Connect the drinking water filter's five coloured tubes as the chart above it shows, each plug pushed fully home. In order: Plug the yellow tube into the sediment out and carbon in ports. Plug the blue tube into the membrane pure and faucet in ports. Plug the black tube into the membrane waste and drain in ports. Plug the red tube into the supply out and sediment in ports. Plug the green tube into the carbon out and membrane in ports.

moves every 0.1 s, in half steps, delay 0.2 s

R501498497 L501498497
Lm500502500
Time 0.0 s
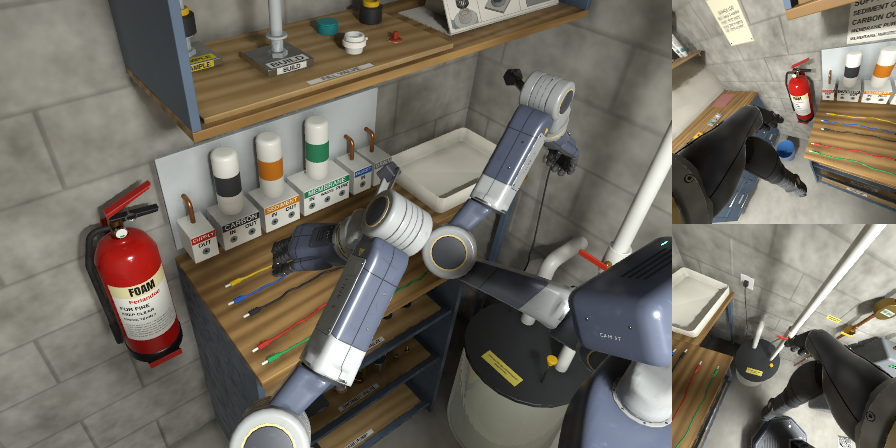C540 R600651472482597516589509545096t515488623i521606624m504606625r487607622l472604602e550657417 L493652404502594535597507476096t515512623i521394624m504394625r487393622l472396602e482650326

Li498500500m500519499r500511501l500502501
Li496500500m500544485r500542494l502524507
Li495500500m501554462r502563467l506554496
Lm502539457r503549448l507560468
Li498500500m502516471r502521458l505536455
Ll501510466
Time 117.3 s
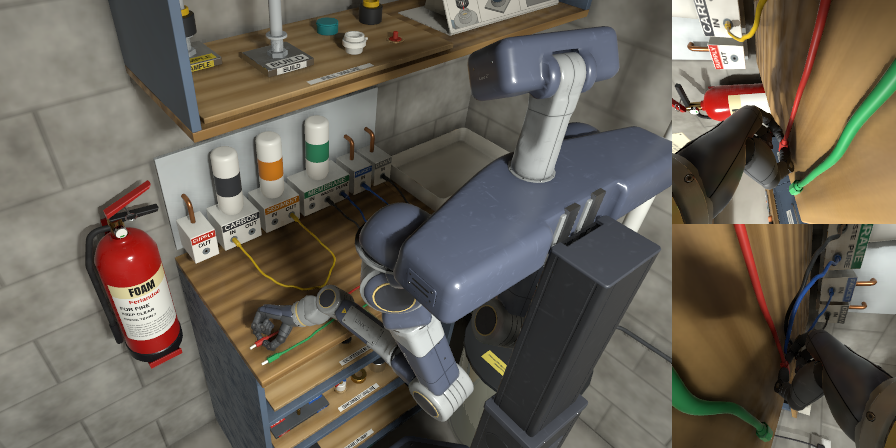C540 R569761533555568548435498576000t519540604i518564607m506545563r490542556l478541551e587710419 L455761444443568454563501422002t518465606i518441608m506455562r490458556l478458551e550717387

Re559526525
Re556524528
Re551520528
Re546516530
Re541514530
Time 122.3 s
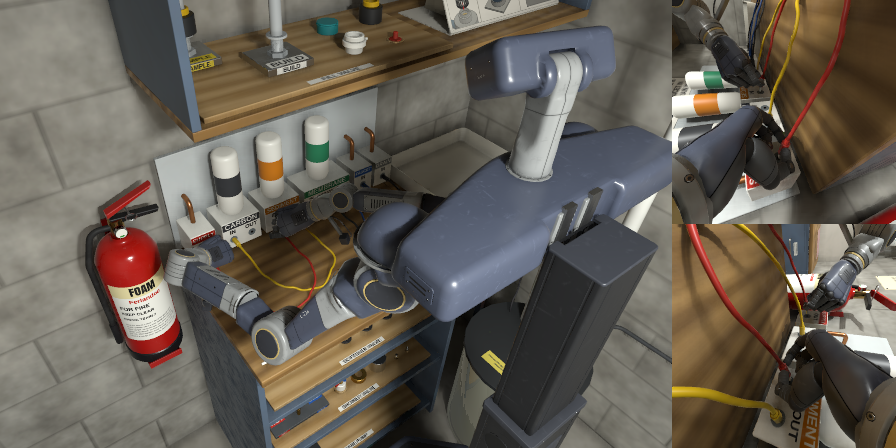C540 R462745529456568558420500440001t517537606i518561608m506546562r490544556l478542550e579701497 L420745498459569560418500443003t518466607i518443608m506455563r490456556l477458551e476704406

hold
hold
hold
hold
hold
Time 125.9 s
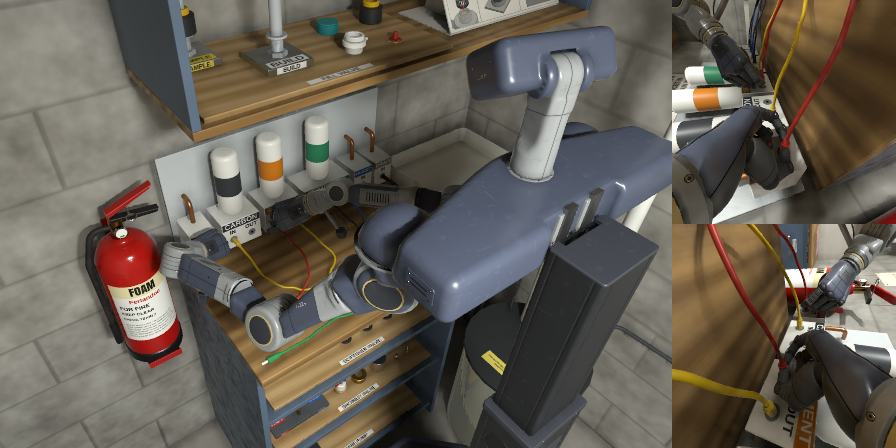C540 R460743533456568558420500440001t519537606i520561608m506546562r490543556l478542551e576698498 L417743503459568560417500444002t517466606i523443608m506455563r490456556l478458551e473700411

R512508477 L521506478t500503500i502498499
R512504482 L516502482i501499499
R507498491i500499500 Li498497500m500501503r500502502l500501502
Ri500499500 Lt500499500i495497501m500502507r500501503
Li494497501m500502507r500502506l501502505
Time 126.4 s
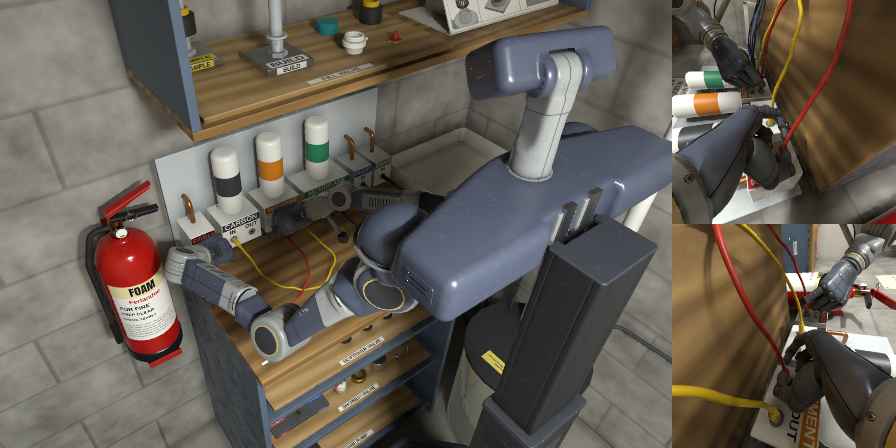C540 R462744530456568558420500440004t518535606i520562608m506546562r490543556l478542551e578700497 L419744499459568560417500444007t517469606i525440607m506456564r490457557l478458552e475703408

Lm500500506r500501503l500501503
Rt501502499 Li497499500m500500505r500503504l501501505
L503496497r500502503l501501504
R504498498 Li498500500m500500502r500501503
Rt500502499 Lr500500502
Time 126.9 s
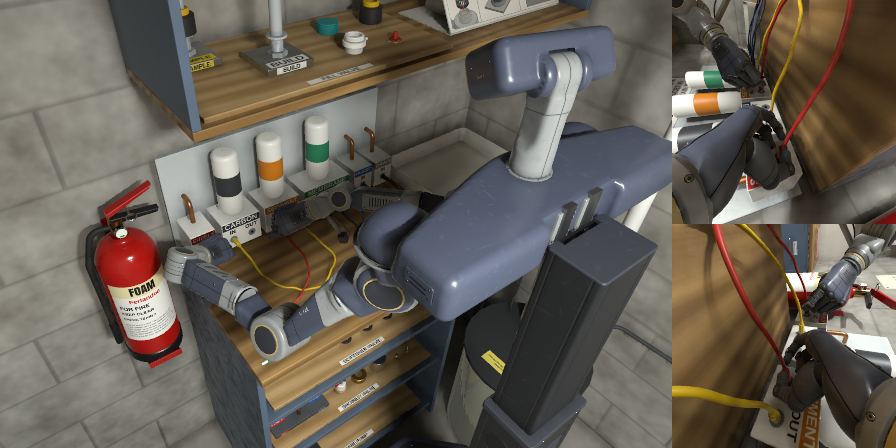C540 R462744530456568558420500440004t519535606i520562608m506546562r490543556l478542551e578700497 L419744500459569560417500444006t517468606i519438608m506457573r490461563l479460558e475703408

L504498498
Lr500499501
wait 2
Rt499499501i499497500m500498512r500497510l501498509 Lt500497500i500504500
Rt499498501i499495500 Lt500495500i500505500
R504498498i499495500 Li500505500
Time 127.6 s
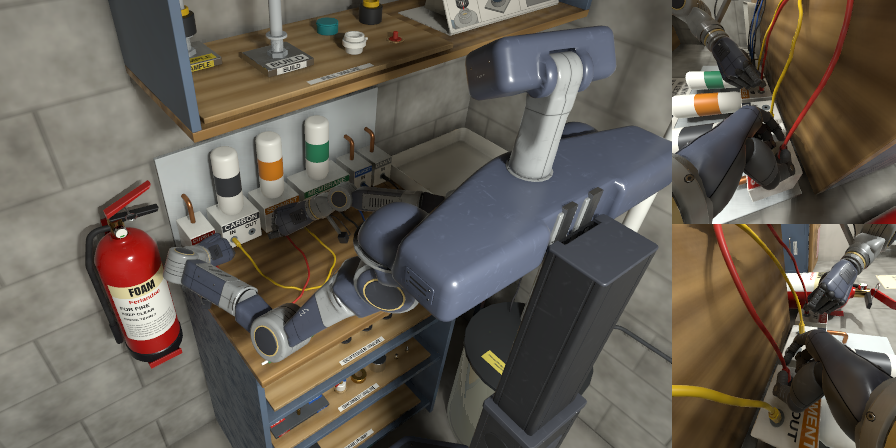C540 R462744530456568558420500440003t519535605i519561608m506544565r490542559l478540553e578700497 L419744499459569560417500444005t517467606i518438608m506457574r490460566l479461559e475703407

Ri500495500 Lt501502500i501505500
Ri500495500 Lt501499498i501504497
Rt500504499i501497498l501500499 Lt501489493i502511492m500500498r500500498l500500498
Rt501513493i503490492m500500498r500500498l501500498 Lt502480488i503517487m500500497r500500497
Rt502521487i504483486m500500497r500500497l501500497 Lt503478486i505519486m500500497r500500497l501500497
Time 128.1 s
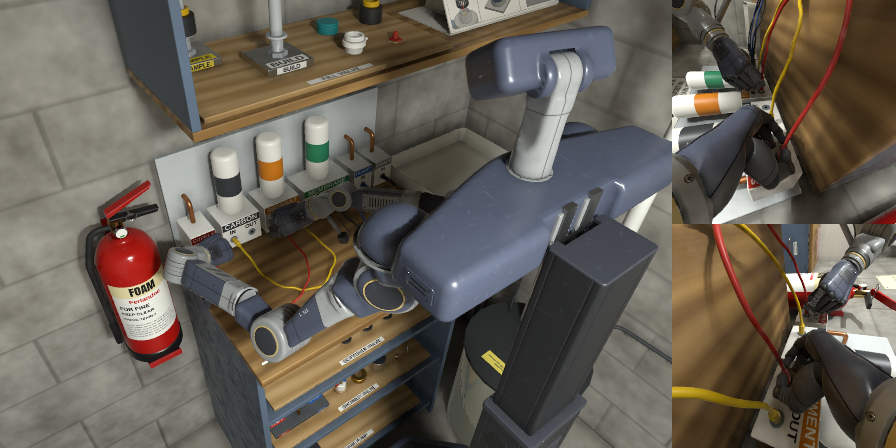C540 R462744530456568558420500440002t518533607i519556609m506543574r490540566l479539559e578700497 L419744499459569560417500444002t518466606i518443608m506457573r490460565l479461558e475703407

Rt502523485i502480484m500500497r500500497 L504498498t503477485i505521485m500500497r500500497
Rt502520488i501484490m500500497r500500497l501500497 Lm500500497r500500497l501499498
Rm500500497r500500497 Lm500500497r500500497l500500498
Ri503483490m500500497r500500497l500500498 Lm500500497r500500497l500500498
Rt502517490i503485491m500500497r500500497l500500498
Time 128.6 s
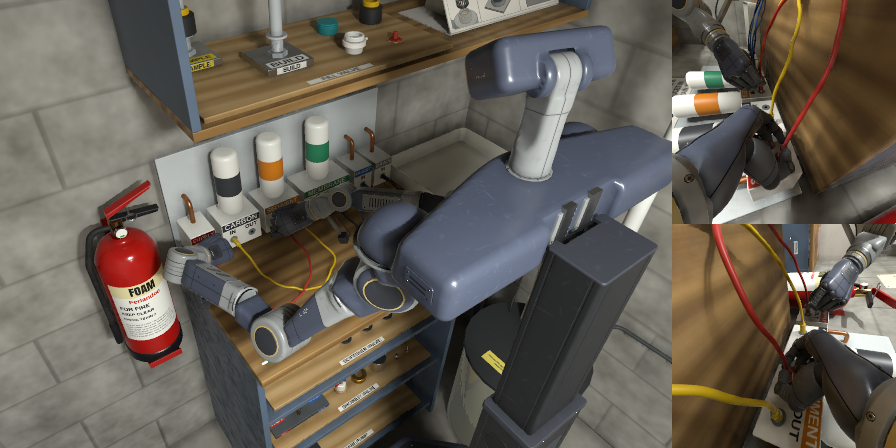C540 R462745530456568558420500440000t518538605i519553606m506544569r490540561l479540555e578700497 L419744499459569560417500444002t518466607i518443608m506457568r490460560l479460555e475703407

R502494499t501513493i502488494m500500497l500500498 Lm500500497r500499498l500499498
Rt501512494i502490495m500500497r500501497l500501498 L503500501
R499494503t501514492i502488493m500500497l500501498 L501498502
R496494506t502517490i503486491 L499498507m500499498r499499498l500499499
R494492511t502519489i503484490m500501498r500501499l500501499 L495498513
R490492517t503521487i504482488l500501499 L488496518
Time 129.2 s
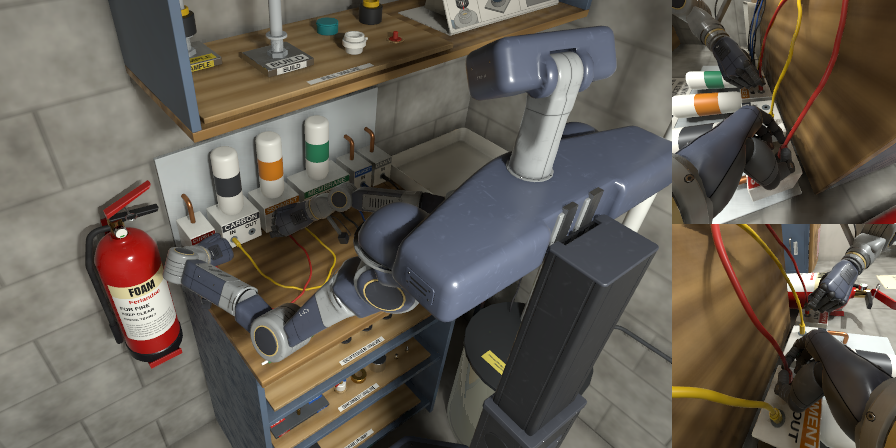C540 R462745530456568558420500440000t518537605i519553606m506544564r490541557l478541552e577700497 L419744499459569560417500444002t518466607i518443608m506456564r490459558l479459552e475703408

R485492522t503521486i504482487m500501499r500501499 L485496522t501476483i505520486r500498499l500499499
R484490524t502521487r500501499 L484496524
R484488529i504482489 L482496525
R482488529r499501500 L482496525
R483488531i503483491 L485500522
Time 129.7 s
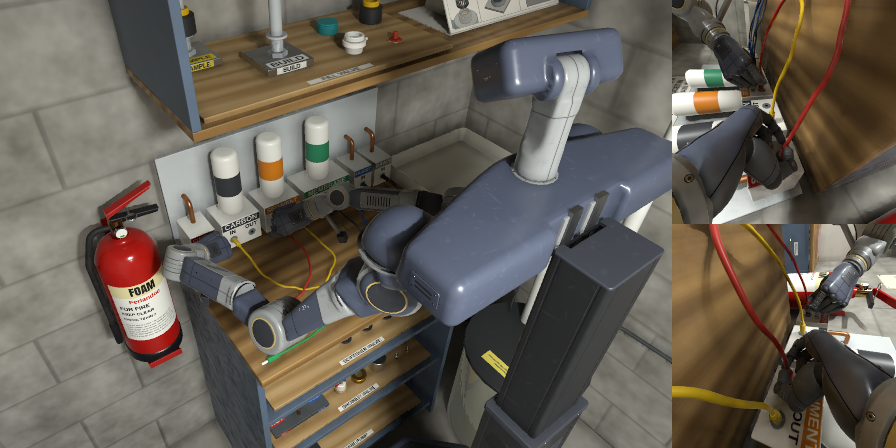C540 R461745530456569558421501439000t519538603i520552604m506545562r490542556l478542551e575698497 L418744501460569560417500444002t522467607i519444606m506456563r490457556l478458551e473699412

R484486529 L488498518
R490488522 L495500509
R496488515 L502500499
R497488512 L504500498
L502500499
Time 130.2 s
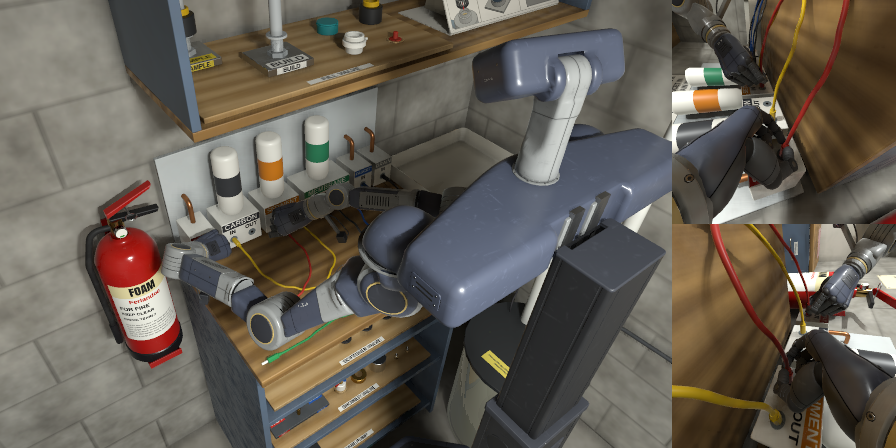C540 R461745531456568558421500439000t519538603i520552604m506545562r489543556l478542551e576699497 L418743502459569560417500444002t522466607i519444607m506456563r490457556l478458551e473700411

hold
hold
hold
hold
L500502500
hold
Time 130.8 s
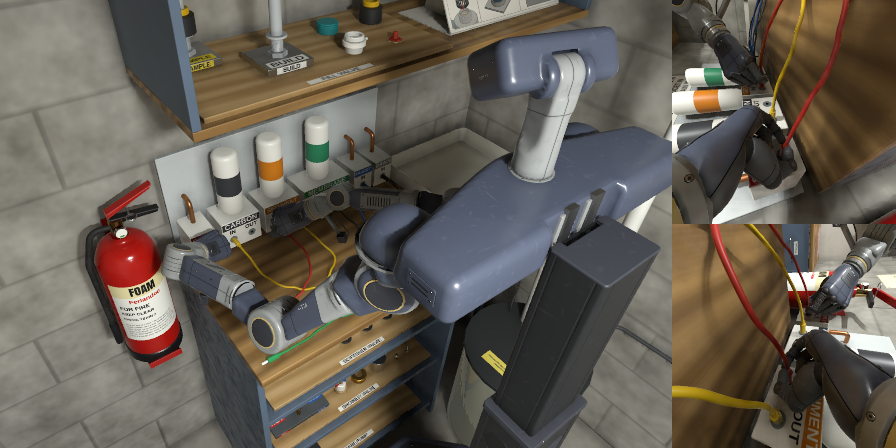C540 R461745531456569558420500439000t519538603i520552604m506545562r489543556l478542551e576699497 L418743502459569560417500444002t522466608i519444607m506456563r490457556l478458551e473701411

L500502500
hold
hold
R501488506t501519490i503484491m500500501 Lt499486492i502512493
R504488500t500511496i501493497m500499505r500500502l500500502 Lt500499499i500502499
R506490498t499499501i499505501m500501507r501498506l501498506 Lt500502500i499499500
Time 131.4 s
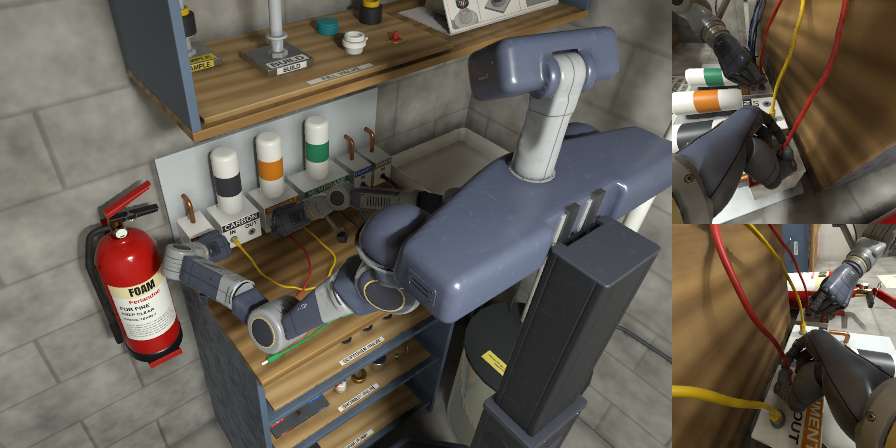C540 R461745531456569558420500439000t519538604i520552605m506545562r489543556l478542551e576699497 L418744502459568560417500444002t522466608i519444607m506456563r490457556l478458551e473701410

R506492498t499494503i498510502m500499509r501498509 Lt501503501i497497500
R504494498t499493503i498510502l500499503 Lt501504501i499496500
Rt499494502i498508502m500499504r500499504l500500502 Lt499507500i499493500m500501502r500501502l500501501
Rt500498499i500502500m500500502 Lt497506500i499492500m500501506r500502504l500501502
Rt500501499i500499500l500500502 Lt496503499i499495500r500503505l501502505
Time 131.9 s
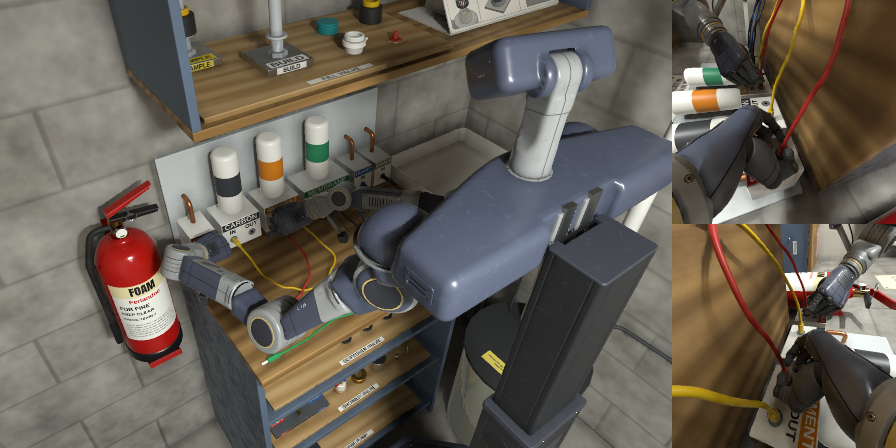C540 R461744531456568559420500440006t518531608i518562608m506543573r490541565l478540557e578700497 L417744502459569560417500444007t522470608i518440607m506456563r490457556l478458551e473701410

Lt497500499m500500506r500501506l501501503
Lt498499499m500500506l501502504
Rl501499501 L504496500r500500504l501502503
R506498498 L506496499r500500502
Lr500500502l500500502
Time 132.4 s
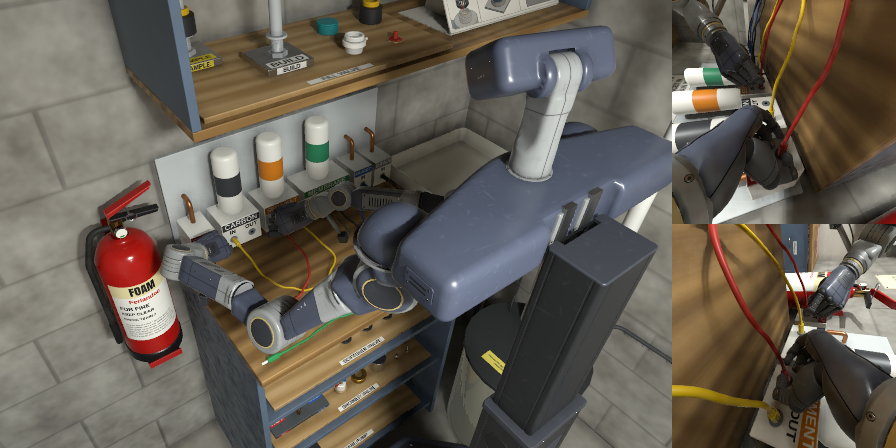C540 R461744530456568558420500440007t517531607i518563608m507543574r490540566l478540559e578700497 L417744502459569560417500444013t518473606i517434607m506457573r490459563l479461556e473701410

hold
hold
Rt500504500i501495500
R504496498
Ri501495500
Rt500498499i500495500
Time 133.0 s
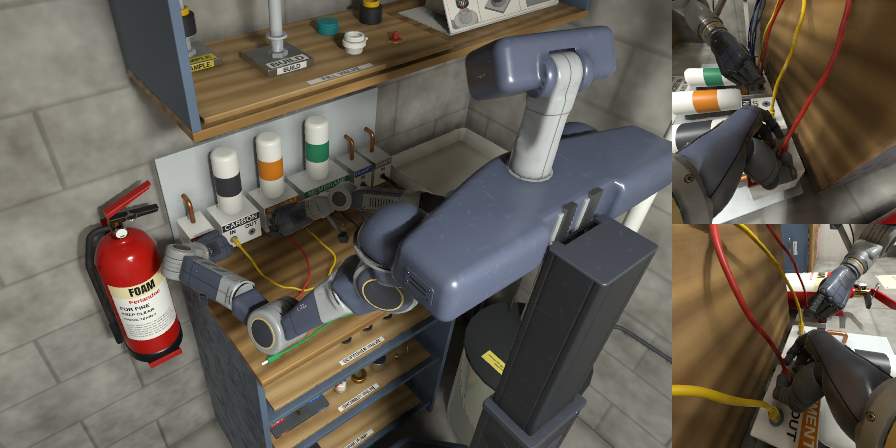C540 R462744530456568558420500440003t517534607i518560608m507543574r490540566l479539560e578700497 L418744502459569560417500444013t518473606i517434607m506457574r490459566l479461559e474701410

Rt500502497i500495497
Rt501512492i502489492m500500497r500500498l500501498
Rt503521487i504483486r500500497
Rt503522486i505481485m500500497r500500497l501500497
R501498502t503523486i505479485m500500497r500500497l501500498
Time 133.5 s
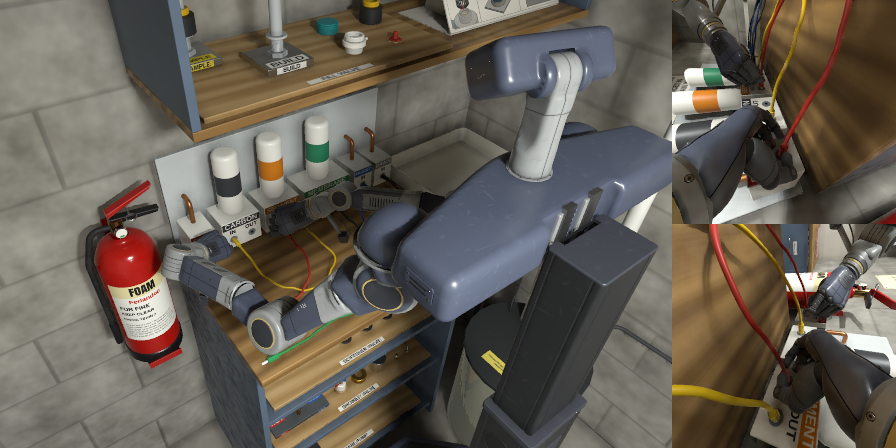C540 R462744530456568558420500440002t518534606i518557608m507544572r490540564l479540558e578700497 L418744502459569560417500444013t518473606i517434607m506457574r490459566l479461559e474701410

R498496505m500500497r500500497l501500498
R494494511m500500497r500500497l500500498
R490496517t502523485m500500497r500500497l500500498
R488496523
R489494524t500524484i505480486m500500497r500501497l500501498
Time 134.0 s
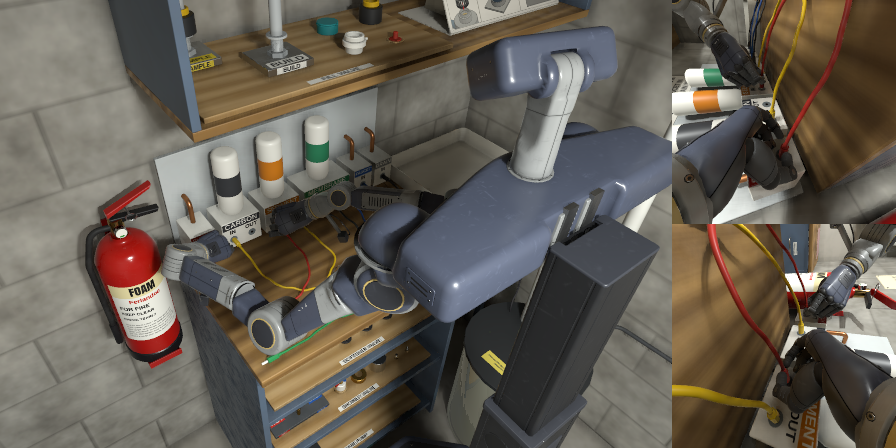C540 R461744531456568558421500439002t520533607i519556608m507544568r491540560l479540555e576699497 L418744502459568560417500444013t518473606i517434607m506457574r490459566l479461559e474701410

R491496525
R491496525
R492494523t498522486i504481488m500501498r499501499l500501499
R496486515t498518491
R502486506
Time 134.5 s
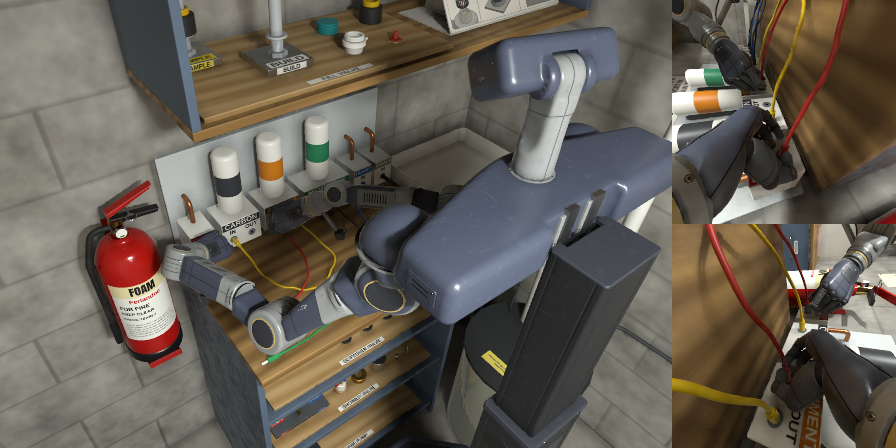C540 R459745533456569558421501439000t523539602i519555606m507544564r491540557l479541552e573697497 L418744502459568560417500444013t518473606i517434607m506457574r490459566l479461559e473701410

R507486497t498517492r500502499l500501499
R507488497t498517490i504480486
R506490498
Rt500517489i504482487
Rt500518489
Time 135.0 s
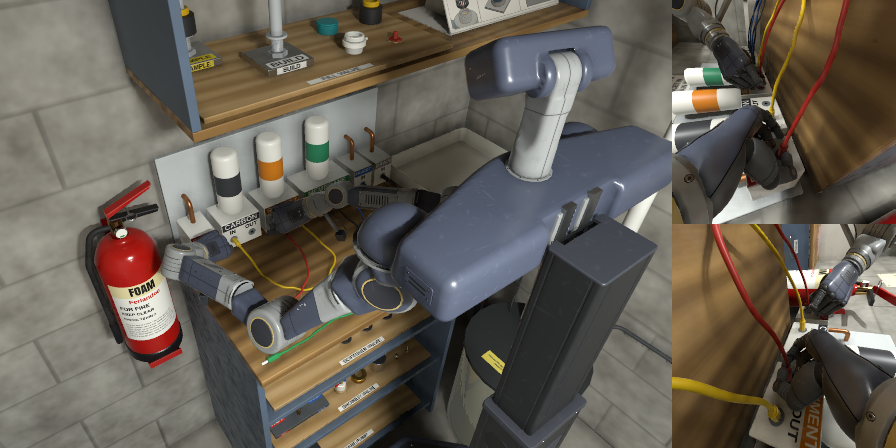C540 R460745532456569558420501439000t521541603i520551606m507545563r490543556l478542551e576699497 L417744502459569560417500444013t518473606i517434607m506457574r490459566l479461559e474701410

hold
Rt499511493i502490492m500500502r500499502l500499501
R500486500t498498500i500504498m500499507r500499504l501498505
Rt497487502i498515501r500498508
Rt497487501i498515501m500499508l500499503 Le509502516
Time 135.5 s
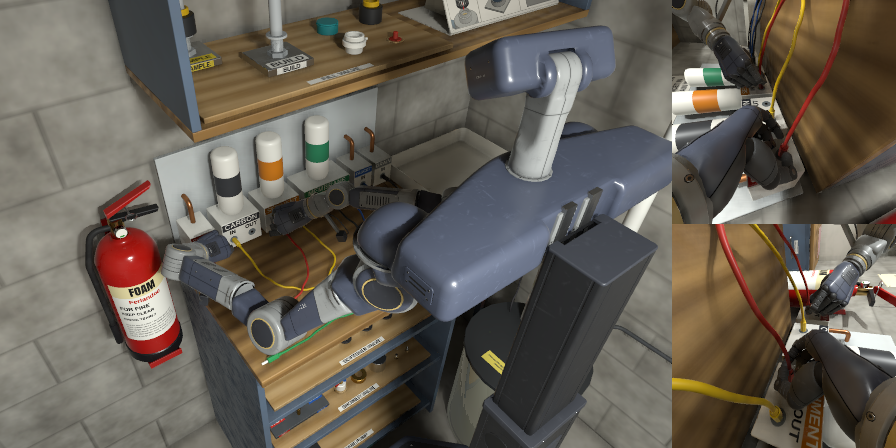C540 R461745532456568558420501439000t521541604i520552607m507544566r490542558l478541553e576699497 L418744502459569560417500444013t518473606i517434607m506457574r490459566l479461559e474701410

R502490499t497486502i498512502m499500506r500499505l500500502 L504496498e516506526
Rt498492501i499504500 Le516504526
Rt499498501l500500502 Le513500525
Rt500502500r500500501 Le513500525
R509494496500502500500l500500502 L507492495500498500500
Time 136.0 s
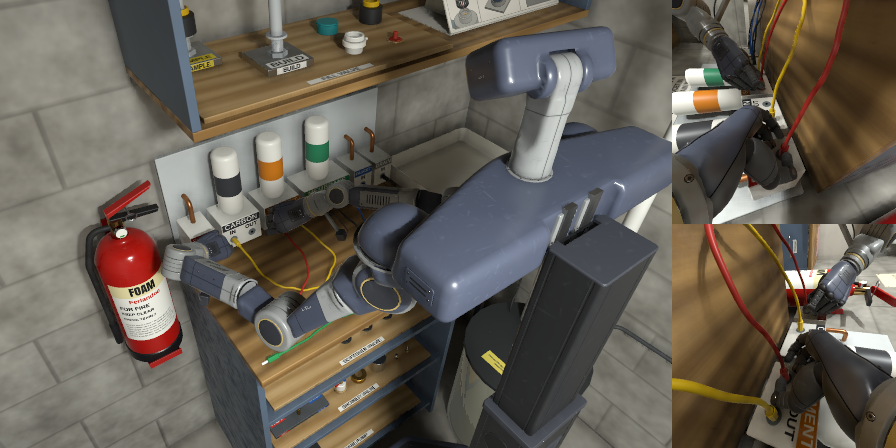C540 R460744532456568558420500440016t517525607i517567607m506544574r490540566l478540557e576699497 L418744502459568560417500444013t518473606i517434607m506457574r490459566l479461559e477703415

R519482489500510500500 L513480486500490500500e526522495
R534474483500520500500i500499500l500499501 L519472474501482502500e543534484
R547472482500528500500 L526472469501474502500e552540475
R557476486500534500500l501499500 L530476468500470500500e557542471
R566480491500536500500 L531482465500468500500
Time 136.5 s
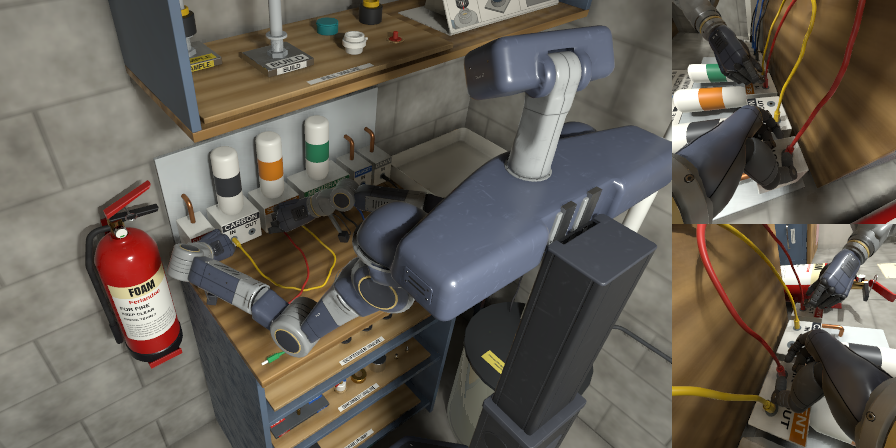C540 R467739530464568564413500451013t517527607i517567607m506544574r490540566l478539559e582704494 L421739497452568555425500434013t518473606i517434607m506457574r490459566l479461559e487710412

R575484492500536500500 L531486461500468500500
R584488492500538500500 L535488454500468500500
R593492493500538500500 L538490451500468500500
R597494493502536499500 L538494451500468500500
R598496495501534497500 L539496453500470500500
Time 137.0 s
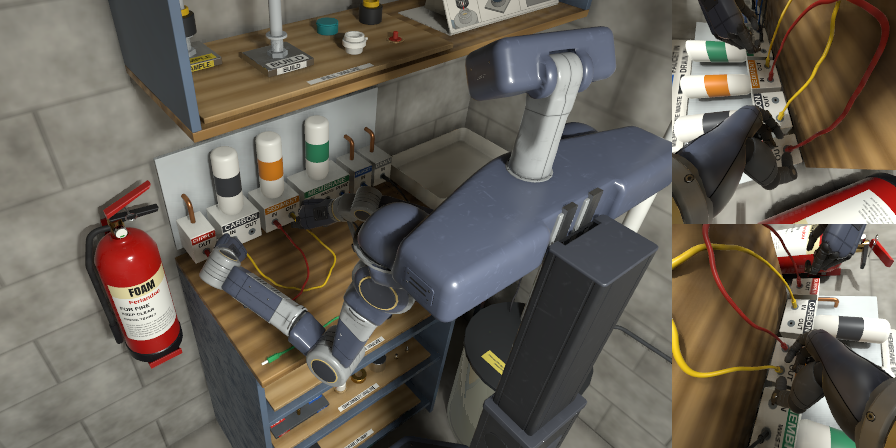C540 R488735527487568572401499483013t517527607i517567608m506544574r490540566l479539559e594716480 L429736485438568538449500414013t518473606i517433607m506457574r490459566l479461559e505720403

R598500495499532498500 L539500453500470500500
R597502493499532498500 L536502452500472500500
R597504493501532497500 L536504452501472502500
R595506494501532497500 L537506454499472503500
R598508495499532498500 L539506453498472501500
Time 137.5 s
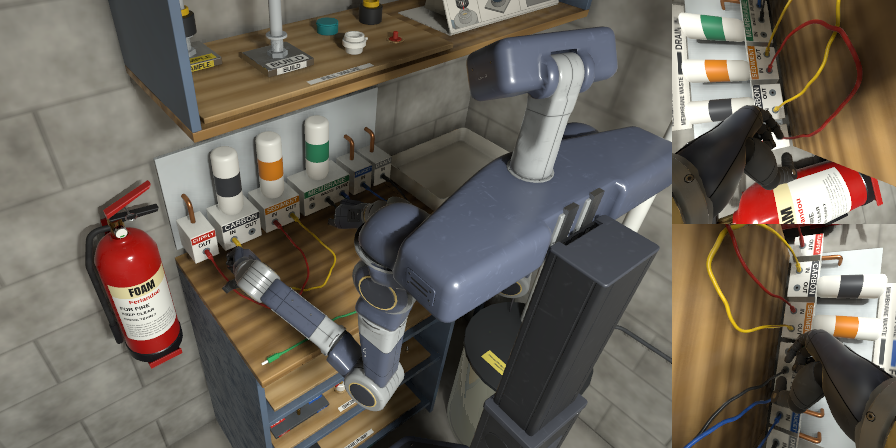C540 R516735526509568572401499514013t517527607i517567607m506544574r490540566l479539559e606722463 L438736471429568519475501403013t518473606i517433607m506457574r490459566l479461559e523722392

R598510495499532498500 L538508451500472500500
R597510493501532497500 L538510451500472500500
R595512492501532497500 L536512452500472500500
R595514492500532500500 L535514450500470500500
R595514492500534500500 L535516450500470500500
